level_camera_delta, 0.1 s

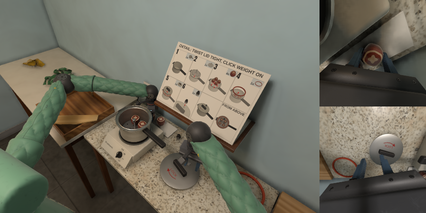R 145 720 437, 0 100 0, -87 0 50, 40. L -44 899 915, 0 100 0, 0 0 100, 55. Camera 1716, 1 66 75, 100 -1 0

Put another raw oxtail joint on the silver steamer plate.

R500500500 L500500500500500500493
